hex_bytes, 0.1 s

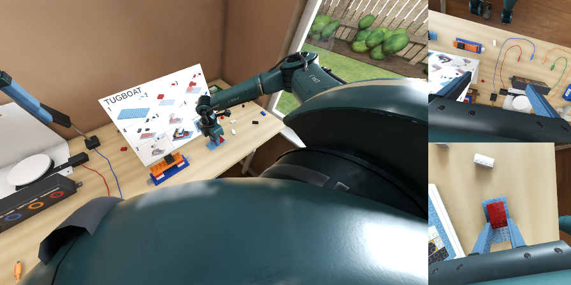R 4 545 414, 18 98 -2, 60 -12 -79, 31. L -354 177 155, 0 100 0, -79 0 -61, 110. Base. Head -37 54. Camera 1348, 0 80 59, 100 0 0

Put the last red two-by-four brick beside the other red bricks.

80380281E86778681AFFF800800800800800800000800800800800800
